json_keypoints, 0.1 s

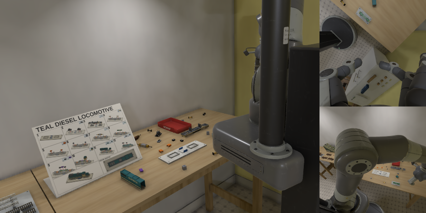R 446 -375 321, 4 -3 -100, 75 -66 5, 44, tips 0 -41 167, 30 125 157, 0 26 160, -30 125 157. Base. Camera -436 591 596, 88 -39 -29, -43 -90 -9
{"arm": {"points": [441.9, -371.5, 441.2, 422.1, -354.0, 319.8, 470.2, -395.8, 322.7], "thumb": [0.0, -41.2, 166.6], "index": [30.3, 124.7, 156.7], "middle": [0.0, 26.0, 160.1], "ring": [-30.3, 124.7, 156.7]}, "base": [0.0, 0.0, 0.000]}

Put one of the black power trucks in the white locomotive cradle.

{"arm": {"points": [455.5, -369.9, 419.0, 445.9, -353.7, 297.7, 471.6, -398.1, 300.6], "thumb": [0.0, -31.2, 157.6], "index": [30.3, 124.4, 157.2], "middle": [0.0, 22.9, 160.0], "ring": [-30.3, 124.4, 157.2]}}
